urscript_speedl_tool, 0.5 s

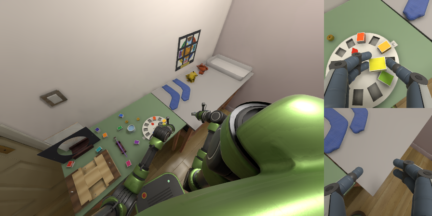R 290 669 473, 21 71 68, 98 -19 -10, 60, tips 0 -39 145, 12 38 147, -12 38 147. L 16 751 419, -22 71 67, 97 20 10, 28, tips 0 23 145, 12 -21 146, -12 -23 147. Base. Camera 1610, 0 79 61, 100 0 0

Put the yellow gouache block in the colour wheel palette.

speedl(in_tool([0.000, 0.000, 0.000, 0.00, 0.00, 0.00]), a=5) # right
rq_move(134) # right
set_thumb([0.000, 0.000, 0.000]) # right
set_index([0.000, 0.000, 0.000]) # right
set_middle([0.000, 0.000, 0.000]) # right
speedl(in_tool([-0.017, 0.035, 0.048, -0.04, 0.01, 0.06]), a=5) # left
rq_move(207) # left
set_thumb([0.000, 0.002, -0.001]) # left
set_index([0.000, -0.002, 0.000]) # left
set_middle([0.000, 0.000, 0.000]) # left
set_base([0.000, 0.000, 0.000])
